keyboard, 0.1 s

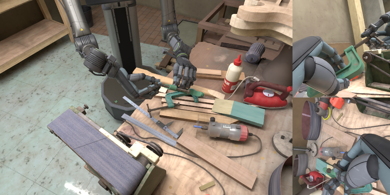R 6 540 555, 94 17 30, 9 72 -69, 0, tips 14 50 147, 26 61 150, 4 74 149, -15 59 144, -33 68 129. L 93 636 625, -31 54 -79, -27 74 61, 20, tips 17 -37 148, 25 -75 148, 5 -75 149, -15 -74 145, -33 -73 129. Camera 1495, -5 75 66, 100 7 0

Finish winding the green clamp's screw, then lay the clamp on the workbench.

R> index 0 1 0 little 0 1 0 L> x15
